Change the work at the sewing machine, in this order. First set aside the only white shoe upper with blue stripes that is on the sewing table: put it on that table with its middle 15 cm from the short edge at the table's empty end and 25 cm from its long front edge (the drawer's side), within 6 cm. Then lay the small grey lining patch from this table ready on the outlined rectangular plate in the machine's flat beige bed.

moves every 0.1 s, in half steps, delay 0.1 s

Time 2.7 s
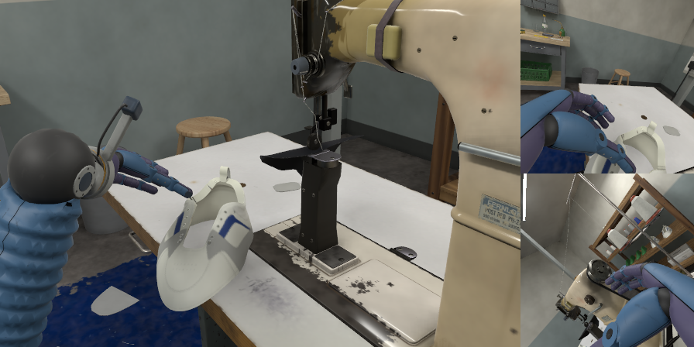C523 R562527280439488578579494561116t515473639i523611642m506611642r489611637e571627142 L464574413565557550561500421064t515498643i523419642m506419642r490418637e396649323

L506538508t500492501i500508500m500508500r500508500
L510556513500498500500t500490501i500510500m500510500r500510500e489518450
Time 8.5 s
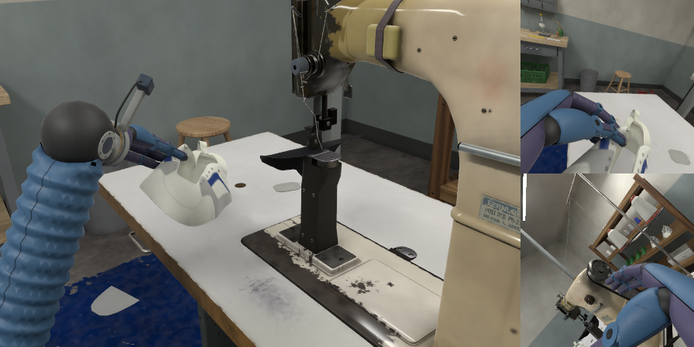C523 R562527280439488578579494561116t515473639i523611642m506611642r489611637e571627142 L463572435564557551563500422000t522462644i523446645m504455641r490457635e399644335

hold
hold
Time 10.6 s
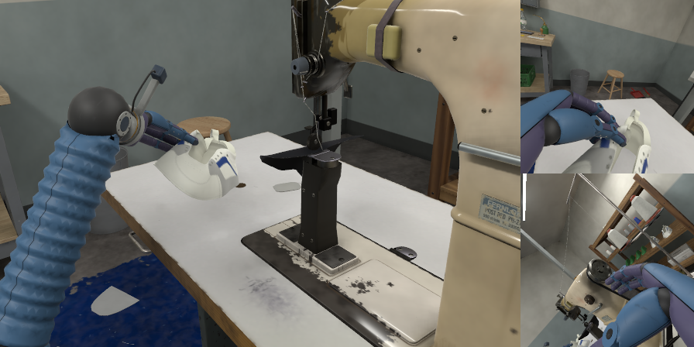C523 R562527280439488578579494561116t515473639i523611642m506611642r489611637e571626142 L465574462568558546557500418000t522462644i523446645m504455641r490459636e399636347

L504498605502508499500e505458552
L506498604500508500500
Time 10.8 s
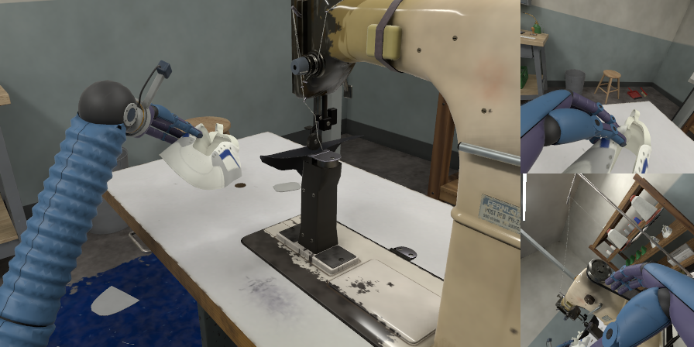C523 R562527280439488578579494561116t515473639i523611642m506611642r489611637e571627142 L466574473569558544554500416000t522462644i523446645m504455641r490459636e399631353

L506498604500508500500
L506502604502508499500
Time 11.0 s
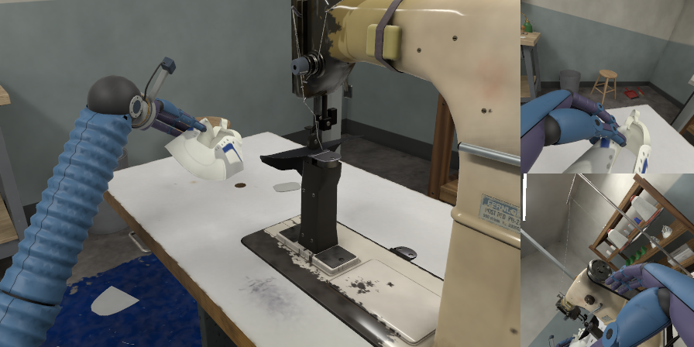C523 R562527280439488578579494561116t515473639i523611642m506611642r489611637e571626142 L466575484570558541551500414000t522462644i523446645m504455641r490460635e400626359

L506516600502506499500
L506534589502506499500
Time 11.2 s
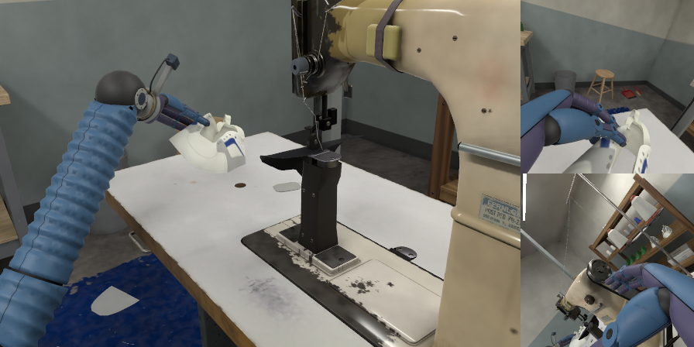C523 R562527280439488578579494561116t515473639i523611642m506611642r489611637e571627142 L467575495572558539548500412000t522462644i523446645m504455641r490460635e401621364

L504550564502504499500
L502560536e503502497
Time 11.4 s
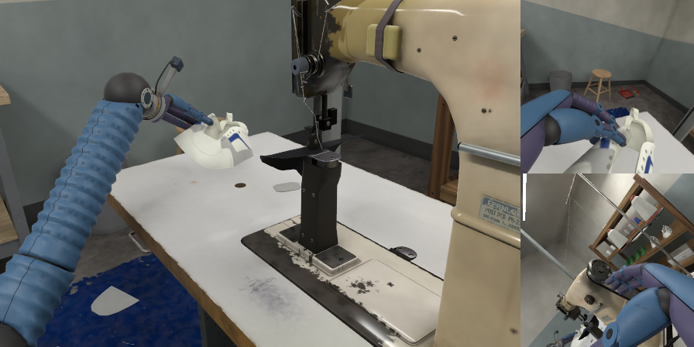C523 R562527280439488578579494561116t515473639i523611642m506611642r489611637e571626142 L468579505573558537546500411000t522462644i523446645m504455641r490460635e403618368

L502554514e500512489
L500538504500500500500
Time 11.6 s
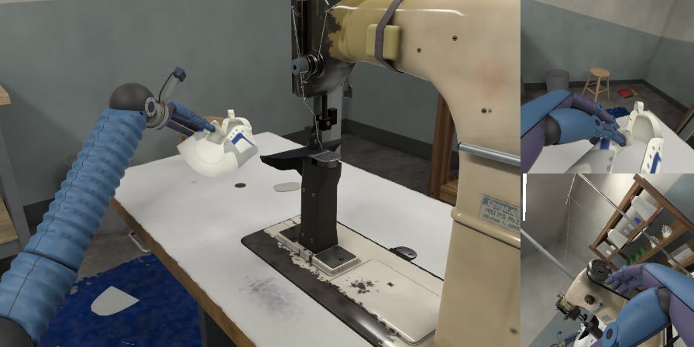C523 R562527280439488578579494561116t515473639i523611642m506611642r489611637e571626142 L468586510573557537545500411000t522462644i523446645m504455641r490459635e403617368

L499532498
L499524498
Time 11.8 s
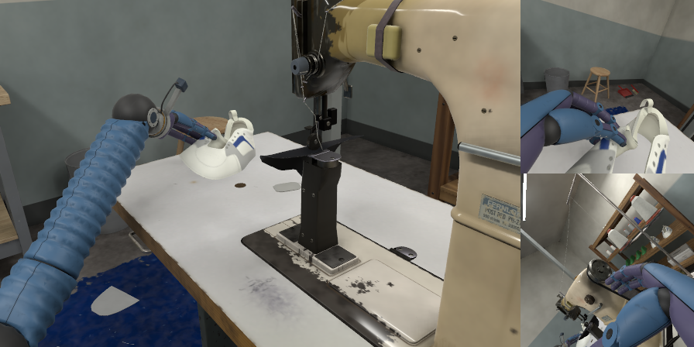C523 R562527280439488578579494561116t515473639i523611642m506611642r489611637e571626142 L468591510573557537545500411000t522462644i523446645m504455641r490459635e403619367

L499514498
L499502498
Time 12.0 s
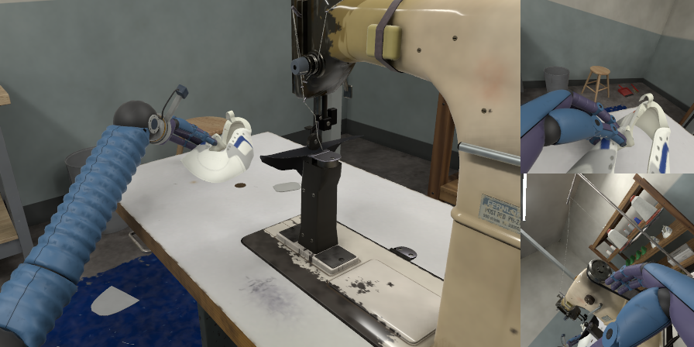C523 R562527280439488578579494561116t515473639i523611642m506611642r489611637e571626142 L468594510573557537545500411000t522462644i524446645m504455641r490459635e403620366

hold
hold
